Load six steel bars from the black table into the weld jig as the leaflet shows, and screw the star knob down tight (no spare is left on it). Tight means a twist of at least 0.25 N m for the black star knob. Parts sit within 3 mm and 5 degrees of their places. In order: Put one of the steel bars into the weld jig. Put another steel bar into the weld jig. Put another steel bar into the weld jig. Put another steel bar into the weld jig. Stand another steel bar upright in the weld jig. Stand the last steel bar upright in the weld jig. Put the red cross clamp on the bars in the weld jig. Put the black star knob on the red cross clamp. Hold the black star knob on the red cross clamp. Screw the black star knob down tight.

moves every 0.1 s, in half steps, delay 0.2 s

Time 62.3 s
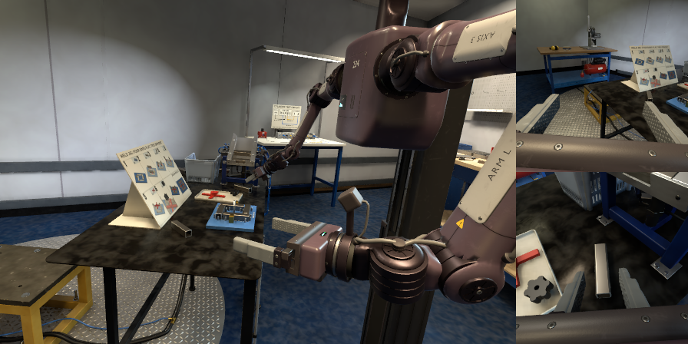C513 R497598617435560546558500582044e572486582 L507553364415507552553505585110e585476320

hold
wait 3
R489510507
R476524518
R466536522
R465542525
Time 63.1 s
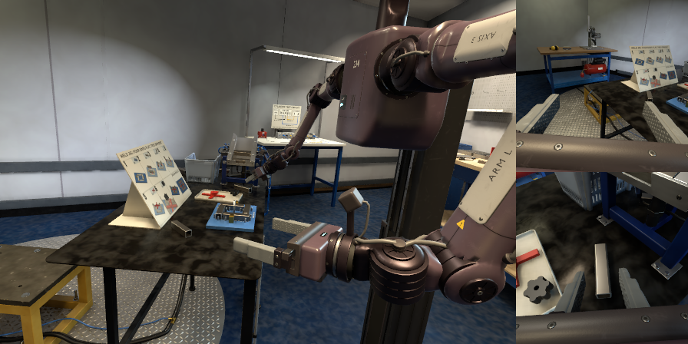C513 R496599617435560546558500582044e572487582 L507553363415507552553504585110e585476320

R479540515500498500500e474546484
R495532503e485534487
R500516500e496522493
Re497506497
hold
